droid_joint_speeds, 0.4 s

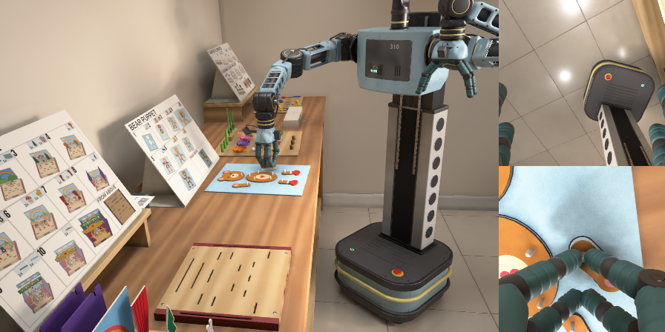R joints 85 13 -107 48 -81 73 9, 600 -130 814, 0 0 -100, -91 -42 0, 0, tips 19 -7 131, 19 9 131, -19 6 130, -19 -6 130. L joints 117 86 -87 122 -72 114 -36, 342 356 1086, 0 0 -100, 24 -97 0, 112, tips 19 66 131, 19 -66 131, -19 -66 131, -19 66 131. Torso joints 661. Base. Camera 1446 947 1343, -54 -76 -37, -80 60 -7

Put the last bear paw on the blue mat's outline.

[-0.03, -0.03, 0.00, -0.05, 0.00, -0.02, -0.03, 1.00, 0.000, 0.000, 0.000, 0.000, 0.000, 0.000, 0.000, 0.000, 0.000, 0.000, 0.000, 0.000, 0.00, 0.00, 0.00, 0.00, 0.00, 0.00, 0.00, 0.00, 0.000, 0.000, 0.000, 0.000, 0.000, 0.000, 0.000, 0.000, 0.000, 0.000, 0.000, 0.000, 0.000, 0.000, 0.000, 0.000]
